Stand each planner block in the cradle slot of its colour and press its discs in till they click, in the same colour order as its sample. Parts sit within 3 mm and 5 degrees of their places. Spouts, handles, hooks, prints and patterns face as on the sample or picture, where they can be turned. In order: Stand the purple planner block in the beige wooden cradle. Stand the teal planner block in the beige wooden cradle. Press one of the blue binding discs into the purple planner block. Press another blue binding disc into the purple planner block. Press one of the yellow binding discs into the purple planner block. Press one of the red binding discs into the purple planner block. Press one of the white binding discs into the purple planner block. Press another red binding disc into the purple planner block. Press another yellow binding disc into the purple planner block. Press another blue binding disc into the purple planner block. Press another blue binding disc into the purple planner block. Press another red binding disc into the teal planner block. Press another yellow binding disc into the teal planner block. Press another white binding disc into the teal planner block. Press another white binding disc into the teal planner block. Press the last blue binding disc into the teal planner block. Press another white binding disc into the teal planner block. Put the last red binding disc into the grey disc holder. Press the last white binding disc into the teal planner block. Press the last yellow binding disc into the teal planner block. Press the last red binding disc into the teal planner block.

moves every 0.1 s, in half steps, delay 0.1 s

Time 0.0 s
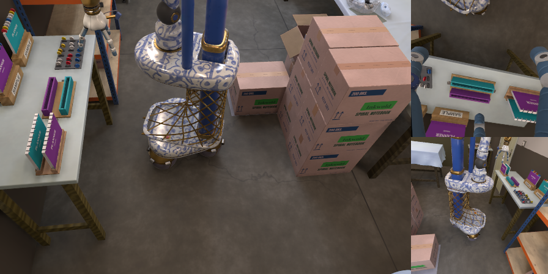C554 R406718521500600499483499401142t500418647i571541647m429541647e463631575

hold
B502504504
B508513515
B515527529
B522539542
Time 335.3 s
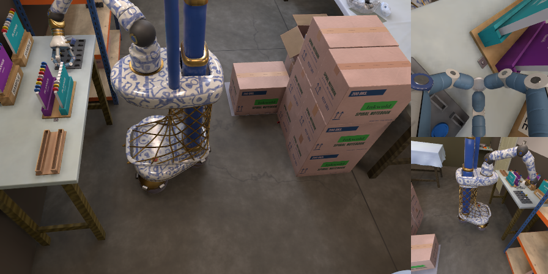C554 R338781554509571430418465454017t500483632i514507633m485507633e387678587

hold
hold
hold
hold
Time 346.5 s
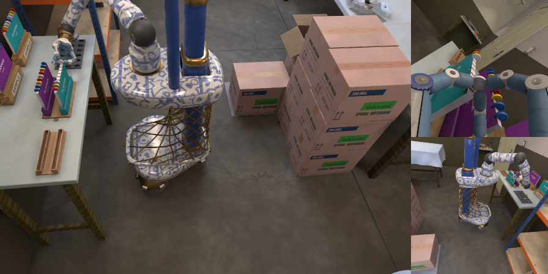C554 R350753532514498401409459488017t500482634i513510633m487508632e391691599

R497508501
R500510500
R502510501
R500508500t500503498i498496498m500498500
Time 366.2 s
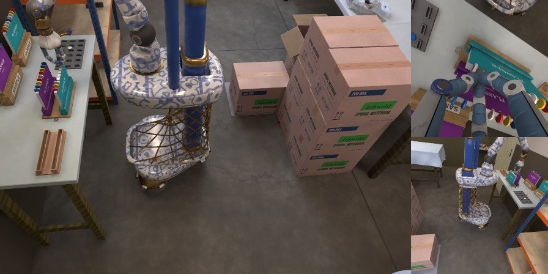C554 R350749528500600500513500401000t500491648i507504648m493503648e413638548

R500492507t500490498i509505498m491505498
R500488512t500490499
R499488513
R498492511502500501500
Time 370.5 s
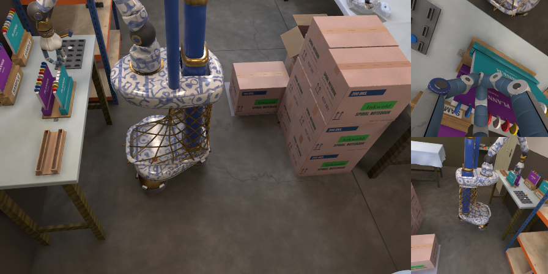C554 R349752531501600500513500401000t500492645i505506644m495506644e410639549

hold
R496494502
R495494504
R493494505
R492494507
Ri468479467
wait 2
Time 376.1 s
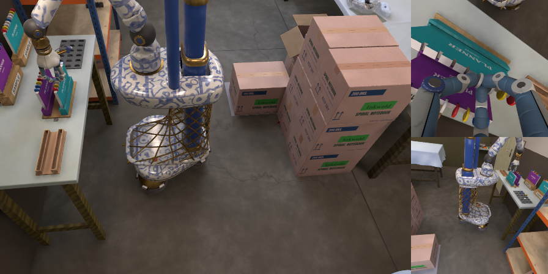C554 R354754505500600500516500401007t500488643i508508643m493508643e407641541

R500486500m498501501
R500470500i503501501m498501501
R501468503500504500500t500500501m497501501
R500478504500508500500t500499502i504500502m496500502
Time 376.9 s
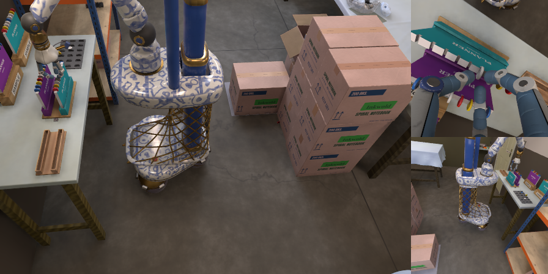C554 R353748505500600500513500401017t500483646i514509646m486509646e410639541

Rt500504501i497498501m503498501
Rt500505500i496498500m504497500
Rt500506500i495497500m505497500
Rt500506500i495497500m505497500
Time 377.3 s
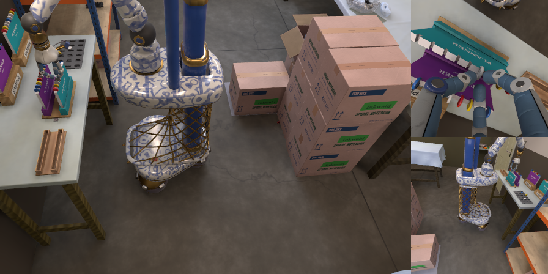C554 R353748505500600500513500401010t500487647i512507647m489507647e410639541

Rt500505500i495497500m505497500
Rt500506499i494497499m505497499
Rt500505498i494497497m506497497
Rt500508496i490494494m510494494
R500506500t500505498i494496497m506496497
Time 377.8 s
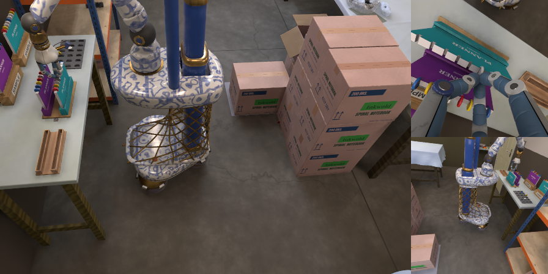C554 R353748505500600500513500401000t500493647i507504647m493504647e410639541

R500512500
R500512500
R500510500
R502512501
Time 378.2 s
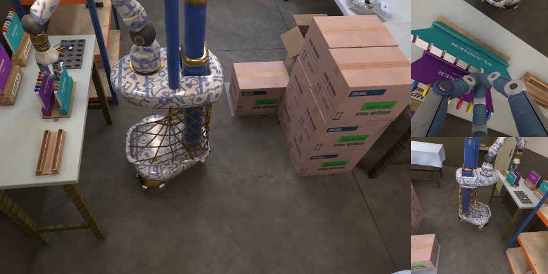C554 R353749505500600500513500401000t500493647i507504647m493504647e409639541

R499518502
R499522502t500507496i492495495m509495495
R501526503
R501526503
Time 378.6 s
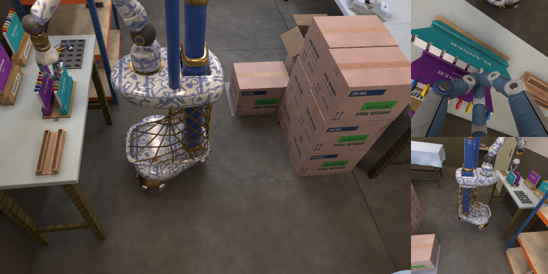C554 R353750505500600500513500401000t500493648i507503647m493503647e409639541

R500526504
hold
hold
R500512504t500507497i492497497m508497497
R500502504t500501498i497500498m502500498
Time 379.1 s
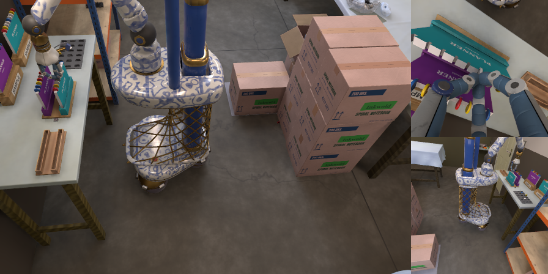C554 R353750505500600500513500401000t500493647i507503646m493503646e409640540

R500498504t500493499i505504500m495504500
R501496503t500489500i508505500m491505500
R502480501i508505501
R499466502500502500500t500498501i503502501m497502501
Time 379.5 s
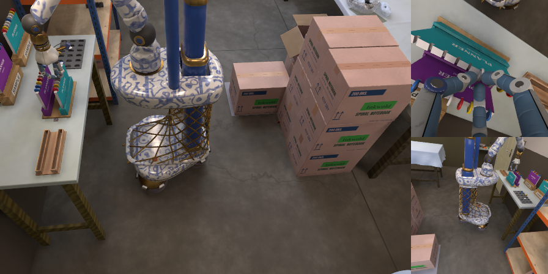C554 R353749505500600500513500401012t500485647i512507646m488507646e409639541

R494472519500512500500t500501500
R486490536500524500500
R480506551500532500500
R477514556500536500500
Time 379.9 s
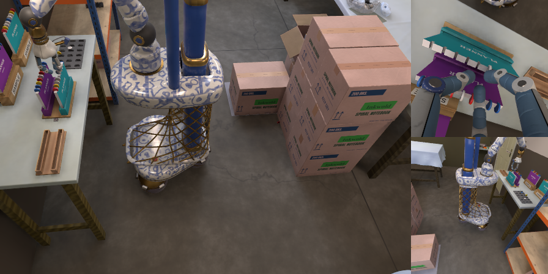C554 R352745510500600500501500400015t500485647i514508647m487508647e412638541

R478518559500536500500
R477520560502538501500
R479520561502538501500
R479520561500538500500
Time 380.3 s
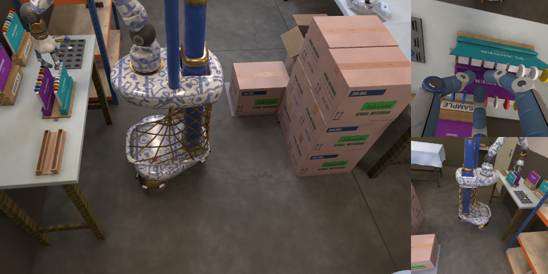C554 R347749523500600500475500403015t500485647i513508647m487508647e410639544

R477522560500538500500
R477524560502538501500
R478526559502536501500
R480526555502536501500
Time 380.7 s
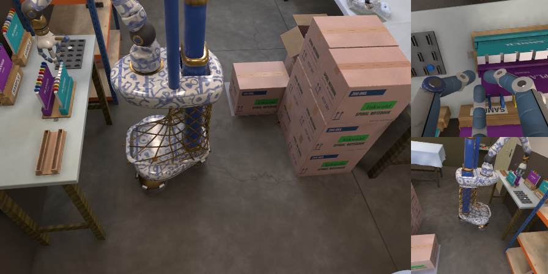C554 R342753535501600500450500414015t500485647i513508647m487508647e406641548

R481528554500538500500
R480530551500538500500
R482534552502538501500
R479534553501538503500
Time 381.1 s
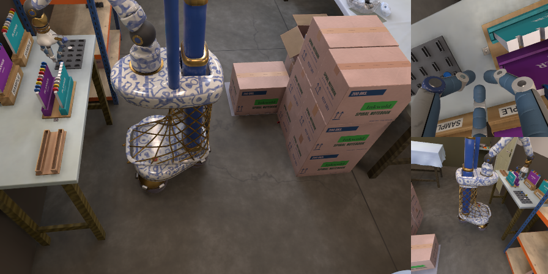C554 R338760547501600500428500430015t500485647i513508647m487508647e401645551

R479534553501536503500
R481536554502538501500
R482536552502538501500
R480536551500538500500
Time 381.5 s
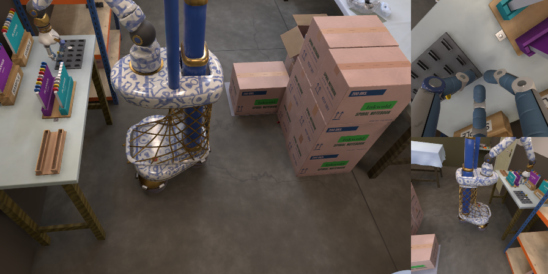C554 R334767558500600500412500453015t500485647i513508647m487508647e395650555

R479534553500536500500
R480534551502536501500
R485530542502532501500
R488526532501528503500
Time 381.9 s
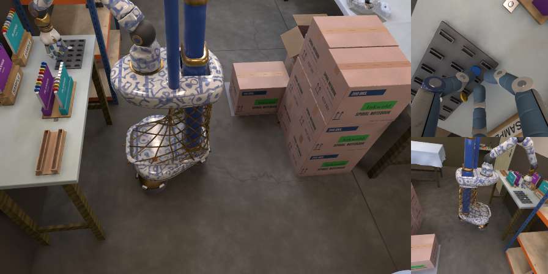C554 R330774568501600500403501478015t500485647i513508647m487508647e389656558

R493530521499516502500
R495532513500506500500
R499522506
hold
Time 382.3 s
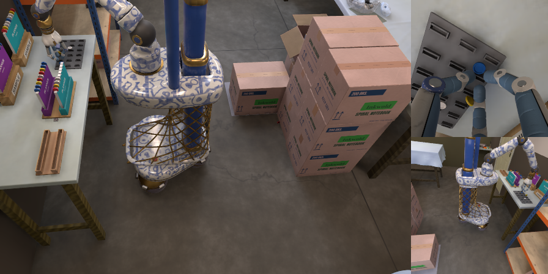C554 R328781573501600500401501488015t500485647i513508647m487508647e385661561

hold
R500500500
R500502500t500503500i497498500m503498500
R502508497t500505500i495497500m505497500
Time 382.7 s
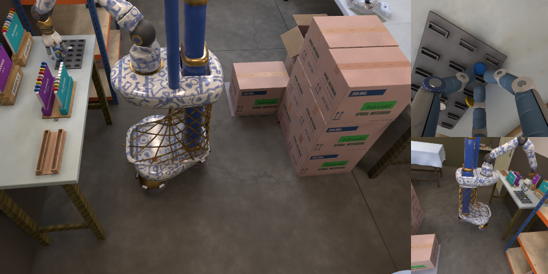C554 R328781573500600500401500488015t500485647i513508647m487508647e385661561

R506514494t500505500
R506518494t500505500i495497500m505497500
R504520498t500505500i495497500m505497500
R500520500t500505500i495497500m505497500
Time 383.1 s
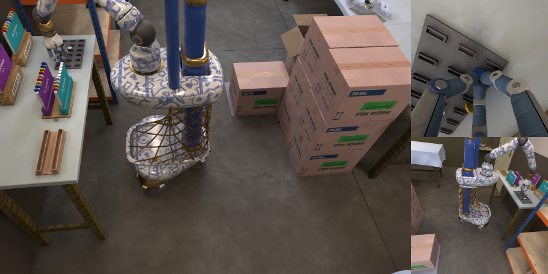C554 R329784572500600500401500488002t500491647i508505647m492505647e384662561

R500518500t500504498i494497497m506496497
R500512500t500508495i489494493m511494493
Rt500506497i493496496m507496496
hold
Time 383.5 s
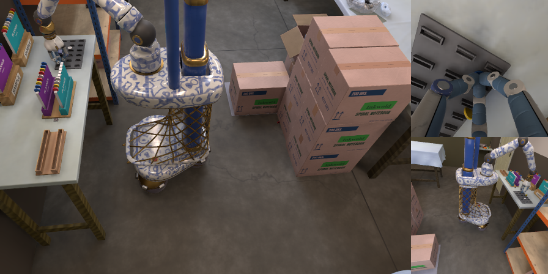C554 R329787572500600500401500488000t500492647i506503647m494503647e383664561

hold
R494506499t500511495i487493493m513493493
R487506495t500522486i473485478m527485478
R482506495t500532476i463479462m537479462
R481504494t500533475i462479460m538478460
R481504494t500532475
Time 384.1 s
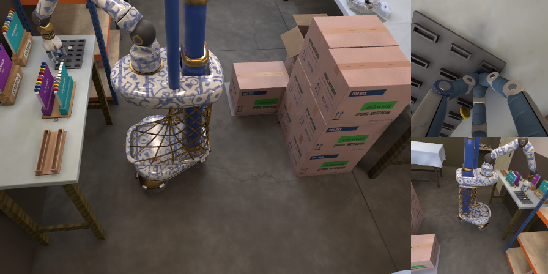C554 R327787571500600500401500488000t500494646i505503646m495503647e382665560

R482504495
R490504497
R496502500t500531476i463479461m537479461
R500490500t500522484i471484474m529483474
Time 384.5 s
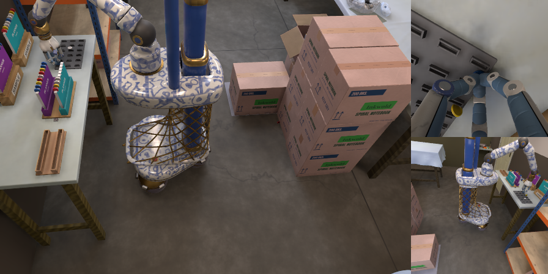C554 R323787570500600500401500487000t500494646i505503646m495503646e380667560

R500478500t500505495i491495492m509495492
R500468500t500492500i506504499m493504499
R500468500t500491500i508505500m492505500e514482503
R500480500t500492501m492504501e510488506
